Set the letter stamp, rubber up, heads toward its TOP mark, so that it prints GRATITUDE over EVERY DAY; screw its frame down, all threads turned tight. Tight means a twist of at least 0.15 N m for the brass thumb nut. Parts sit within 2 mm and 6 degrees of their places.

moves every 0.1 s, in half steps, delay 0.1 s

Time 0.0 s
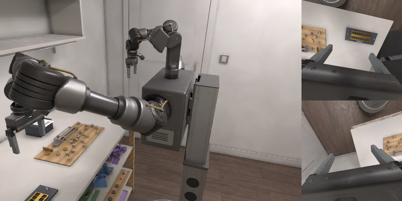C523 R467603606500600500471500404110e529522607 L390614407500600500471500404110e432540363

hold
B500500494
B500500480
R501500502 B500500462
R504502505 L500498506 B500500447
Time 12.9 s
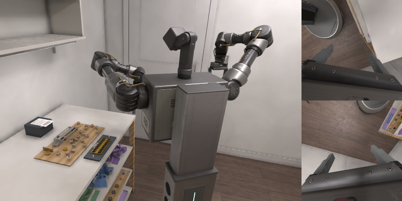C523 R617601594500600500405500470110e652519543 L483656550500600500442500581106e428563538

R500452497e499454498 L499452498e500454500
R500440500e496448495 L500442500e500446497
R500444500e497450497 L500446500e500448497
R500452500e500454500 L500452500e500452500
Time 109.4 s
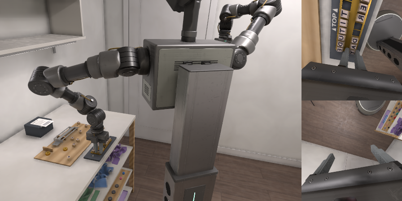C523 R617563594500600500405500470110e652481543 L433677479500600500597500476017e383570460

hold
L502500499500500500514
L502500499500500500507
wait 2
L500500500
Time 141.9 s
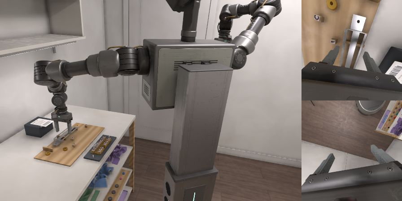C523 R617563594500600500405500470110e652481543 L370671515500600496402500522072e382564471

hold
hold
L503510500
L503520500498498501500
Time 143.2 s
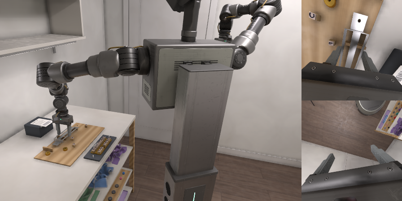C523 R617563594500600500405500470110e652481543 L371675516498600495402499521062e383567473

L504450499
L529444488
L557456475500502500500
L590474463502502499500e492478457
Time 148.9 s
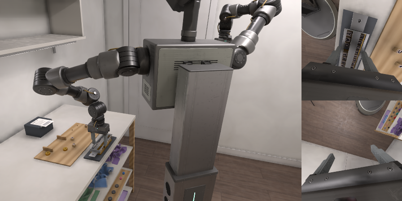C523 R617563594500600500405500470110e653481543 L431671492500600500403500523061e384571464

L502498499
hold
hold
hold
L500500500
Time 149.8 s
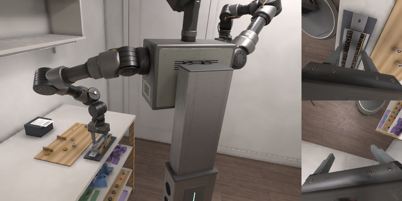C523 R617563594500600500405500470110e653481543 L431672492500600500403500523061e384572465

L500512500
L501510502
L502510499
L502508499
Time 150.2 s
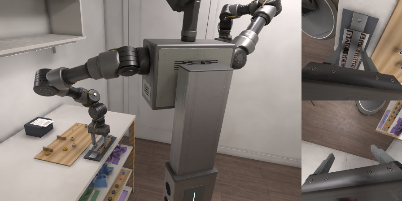C523 R617563594500600500405500470110e653481543 L431675492500600500403500523061e384573465

L500506500
hold
hold
hold
L502500499500500500514
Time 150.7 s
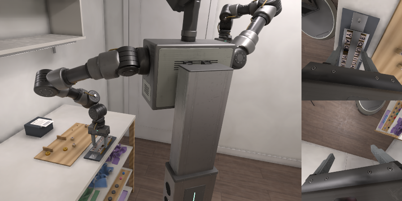C523 R617563594500600500405500470110e653481543 L431676492500600500403500523061e384574465

L502500499500500500509
hold
hold
hold
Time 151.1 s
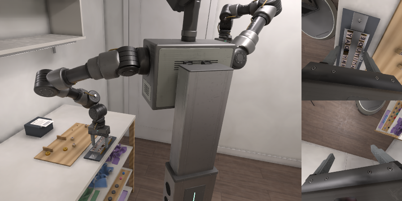C523 R617563594500600500405500470110e653481543 L432676492500600500403500523070e385574465

hold
L500488500
L500464500
L481454496
L444462487
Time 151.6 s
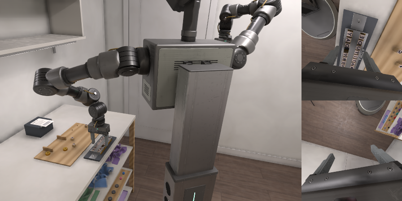C523 R617563594500600500405500470110e653481543 L430670492500600500403500523070e383570463

L406478475500500500465
L378490467
L361496463
L353498462
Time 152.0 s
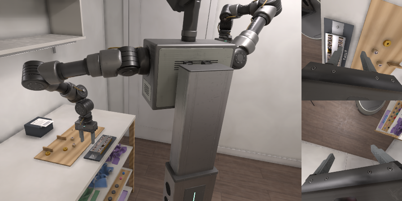C523 R617562594500600500405500470110e653481543 L408667486500600500403500523041e381558446

L355498465500498500500
L358500465
L362504464
L368510465
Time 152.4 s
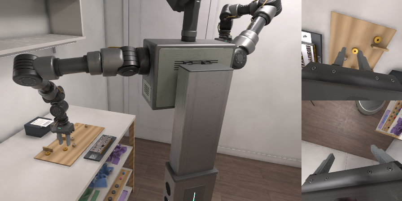C523 R617563594500600500405500470110e653481543 L380668479500600500403500523035e382552438

L393518473
L430528483
L467528492
hold
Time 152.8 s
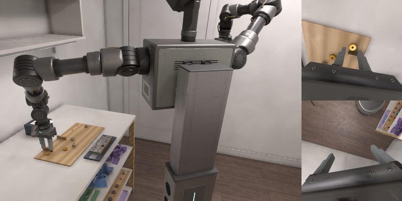C523 R617562594500600500405500470110e653481543 L364672475500600500403500523035e382554440

hold
hold
hold
L503516500
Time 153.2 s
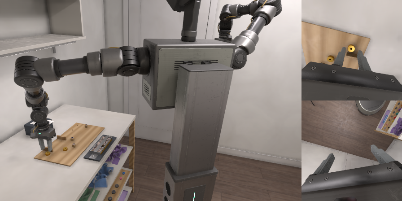C523 R617563594500600500405500470110e653481543 L364673475500600500403500523035e382555440

L504530502
L506532500
L503524500
L502514499e497504515
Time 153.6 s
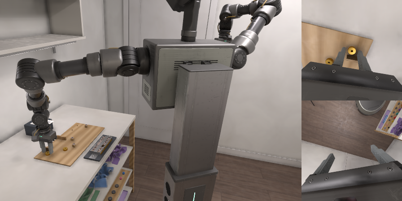C523 R617563594500600500405500470110e653481543 L364678475500600500403500523035e382558443

L500506500500500500479e498500513
L500500503e500498503
hold
hold
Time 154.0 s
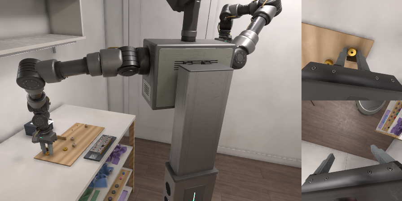C523 R617563594500600500405500470110e653481543 L364679475500600500403500523024e382558444

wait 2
L500496500
L500470500
L503446500500498500500
L527440498500492500500
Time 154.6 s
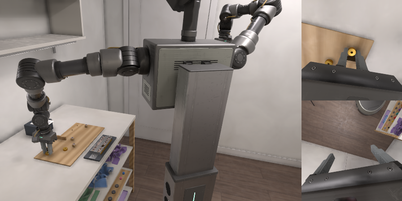C523 R617563594500600500405500470110e653481543 L364676475500600500403500523023e382555441

L558452498500482500500
L593470495500472500500
L615484494500464500500
L628494494500458497500
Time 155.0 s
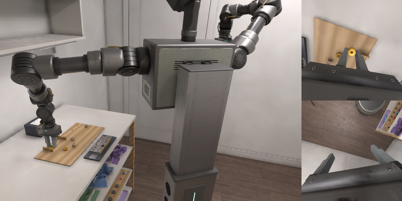C523 R617563594500600500405500470110e653481543 L377667474499600500400499509023e383549435

L632498495500456497500
L631500494500456497500
L632502495500458500500
L625504493500460500500
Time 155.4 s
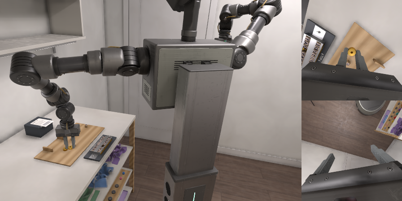C523 R617563594500600500405500470110e653481543 L403667473500600500402500479023e382552436

L617506496500464500500
L591514496500474497500
L560522496500484497500e501538538
L530526498499492498500
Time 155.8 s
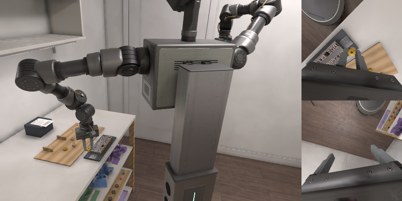C523 R617563594500600500405500470110e653481543 L424669472500600500409500458023e382561444

L508526501500496500500
L500522500
L502516499
L500508500
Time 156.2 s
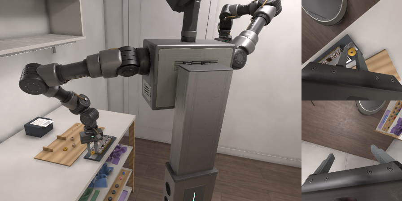C523 R617562594500600500405500470110e652481543 L427674472500600500410500456023e382564447

hold
hold
hold
L500500500
L500504500
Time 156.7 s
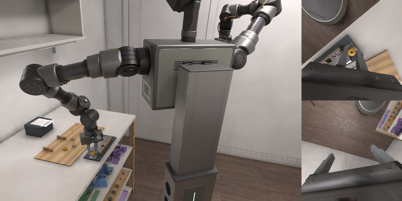C523 R617563594500600500405500470110e652481543 L427674472500600500410500456023e382564447

L500508500
L500510500
L499508498
L499508498
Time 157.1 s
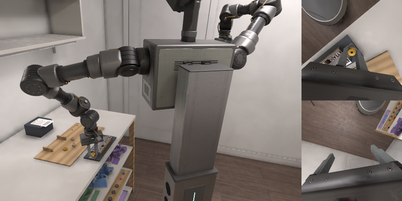C523 R617563594500600500405500470110e652481543 L426676472500600500410500456023e382565447

hold
hold
L500500500
hold
hold
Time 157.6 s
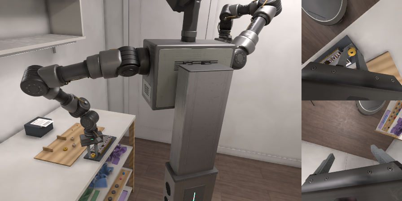C523 R617563594500600500405500470110e652481543 L426677472500600500410500456023e382566447

L500498500500516500500
L500498500500538500500
L500498500500572500500
L500498500500600500500
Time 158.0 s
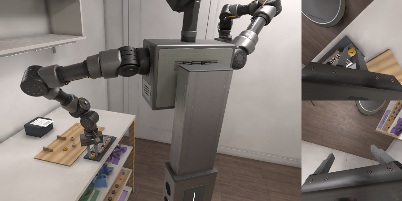C523 R617563594500600500405500470110e652481543 L426677472500600500404500472023e383566447

L500498500500614500500
L500498500500620500500
L500498500500620500500
L500498500500612500515e498496504
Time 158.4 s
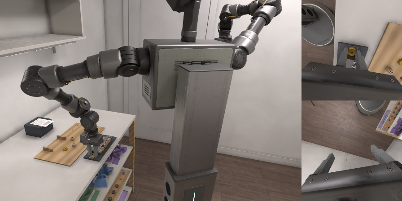C523 R617563594500600500405500470110e652481543 L427677472500600500412500548023e383566447

L499498498500558500506
L499500498500496500500
L500500500500436500500
L500500500500400500500
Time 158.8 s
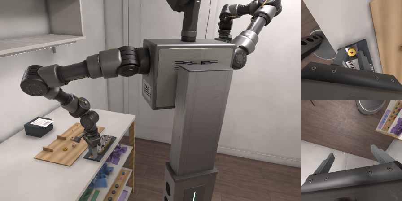C523 R617563594500600500405500470110e652481543 L426677472500600500428500570032e383566448

L500500500500382500500
L502500499500380500500
L502500499500380500500
L500500500500390500486e498498504
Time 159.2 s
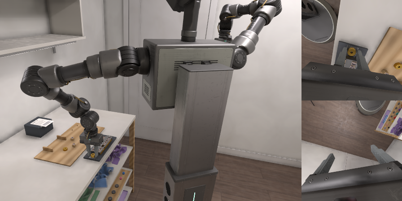C523 R617563594500600500405500470110e652481543 L427677472500600500400500497029e383566447

L500500500500442500500
L500500500500504500500
L500500500500564500500
L500500500500600500500
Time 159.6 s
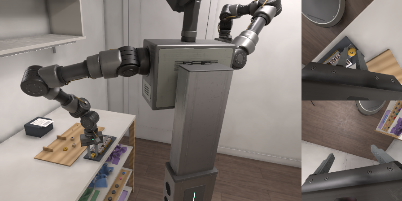C523 R617563594500600500405500470110e652481543 L426677472500600500404500471024e383566447

L500500500500618500500
L500500500500622500500
L500500500500620500500
L500500500500608500515
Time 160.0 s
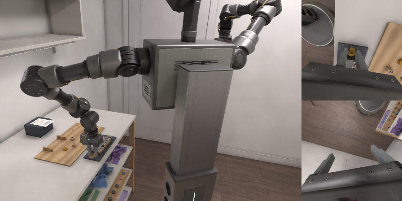C523 R617563594500600500405500470110e652481543 L426677472500600500412500548024e383566447

L500500500500558500506
L500500500500494500500e498496507
L500500500500436500500
L500500500500402500500
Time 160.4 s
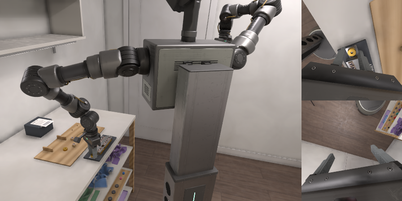C523 R617562594500600500405500470110e652481543 L426677472500600500428500569030e382565448

L502502499500384500500
L500500500500378500500
L500500500500378500500
L500500500500392500485
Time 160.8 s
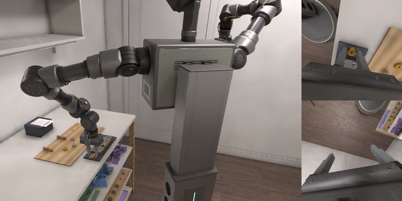C523 R617563594500600500405500470110e652481543 L426677472500600500400500497030e383566447

L500500500500442500500
L500500500500504500500
L500500500500564500500
L500500500500600500500e498496507
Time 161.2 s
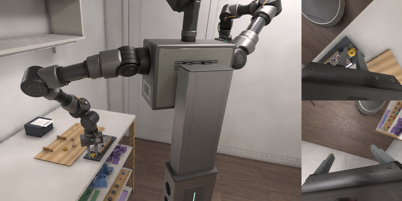C523 R617563594500600500405500470110e652481543 L426677472500600500404500471024e383566447

L500500500500616500500
L500500500500620500500
L500500500500620500500
L500500500500610500515
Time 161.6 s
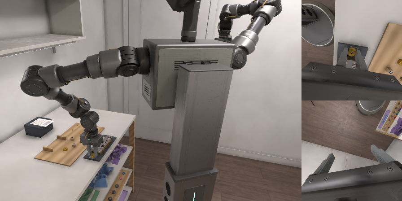C523 R617563594500600500405500470110e652481543 L426677472500600500412500548024e383566447

L500500500500558500505
L500500500500496500500
L500500500500436500500
L500500500500400500500
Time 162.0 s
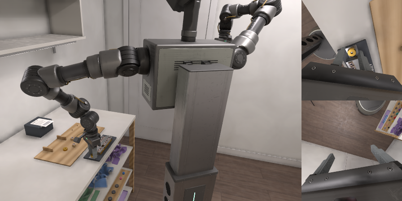C523 R617563594500600500405500470110e652481543 L426677472500600500428500569031e383566447

L500500500500384500500
L502500499500380500500e500500506
L502500499500378500500
L501500502500388500486
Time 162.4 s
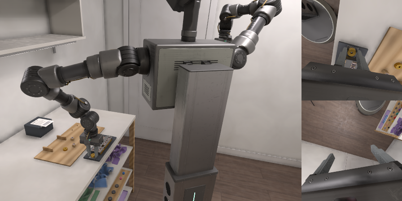C523 R617563594500600500405500470110e652481543 L427677471500600500400500498029e383566448

L500500500499442498500
L500500500500504500500
L500500500500564500500
L500500500500600500500
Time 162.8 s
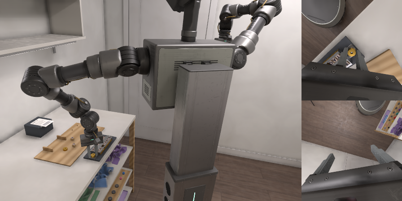C523 R617563594500600500405500470110e652481543 L426677472499600500404499471024e383566447

L500500500500618500500
L500500500500620500500
L500500500500620500500e498496507
L500500500500612500514
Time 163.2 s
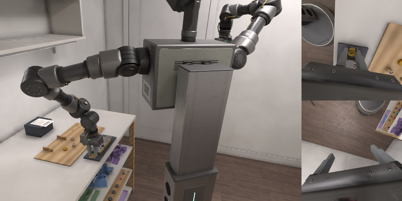C523 R617563594500600500405500470110e652481543 L426677472500600500412500548024e383566447

L500500500500558500506
L500500500500494500500
L500500500500436500500
L500500500500400500500
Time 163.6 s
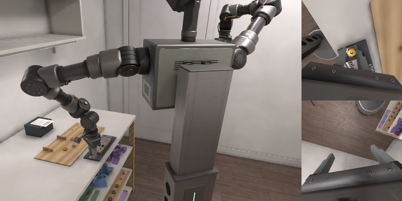C523 R617563594500600500405500470110e652481543 L426677472500600500428500570030e383566448

L500500500500382500500
L502500499500380500500
L500500500500380500500
L500500500500388500485
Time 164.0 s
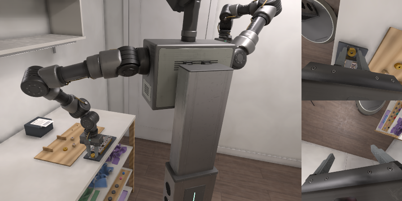C523 R617563594500600500405500470110e652481543 L426677472500600500400500498030e383566447

L500500500500442500500
L500500500500504500500e497496503
L500500500502564499500e499494508
L500500500500598500500
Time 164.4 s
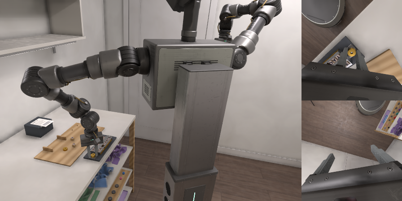C523 R617563594500600500405500470110e652481543 L426677472500600500404500471024e383566448

L500500500500616500500
L500500500500620500500
L500500500500620500500
L500500500500612500500
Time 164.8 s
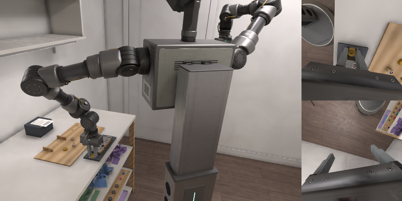C523 R617562594500600500405500470110e652481543 L426677472500600500412500548024e383566448

L500500500500574500500
L500500500500532500500
hold
hold
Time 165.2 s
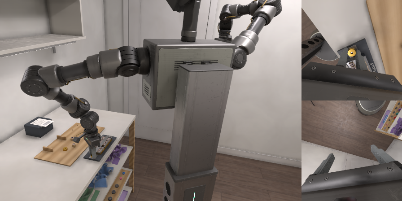C523 R617563594500600500405500470110e652481543 L426677472500600500441500580024e383566448

L500500500500484500514
L500502500500462500506
L500502500500428500500
L502500499500400500500
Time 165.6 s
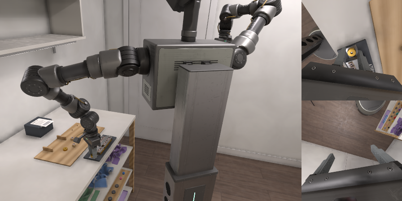C523 R617563594500600500405500470110e652481543 L426678472500600500428500569038e383566447

L502500499499386498500
L500500500499380498500
L500500500500380500500e498498504
L500500500500388500485
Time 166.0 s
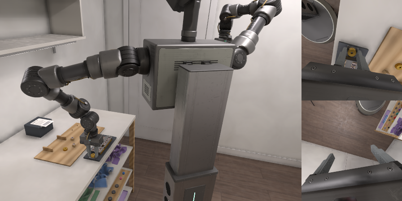C523 R617563594500600500405500470110e652481543 L427678472500600500400500498030e383566447

L500500500500440500500
L500500500500504500500
L500500500500564500500
L500500500500600500500
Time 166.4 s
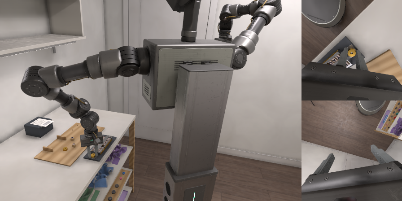C523 R617563594500600500405500470110e652481543 L427678472500600500404500471024e383566447

L500500500500618500500
L500500500500620500500
L500500500500620500500
L500500500500610500515e499498508
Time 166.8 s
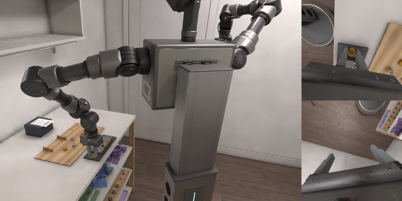C523 R617562594500600500405500470110e652481543 L426678472500600500412500548024e383566447

L500500500500558500506
L500500500500496500500
L502500499500436500500
L502500499500400500500
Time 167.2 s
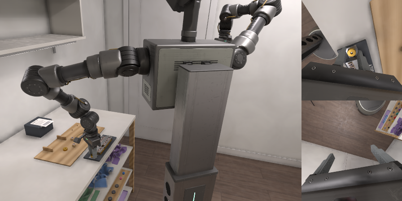C523 R617563594500600500405500470110e652481543 L426678472500600500428500570031e383566448

L500500500500384500500
L498500501500380500500
L500500500500380500500
L500500500500390500485
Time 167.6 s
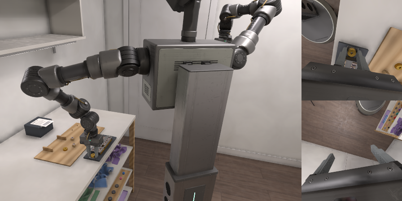C523 R617562594500600500405500470110e652481543 L426678472500600500400500498030e383566447

L502500499500442500500
L500500500500504500500
L500500500500564500500e498496507
L500500500500600500500
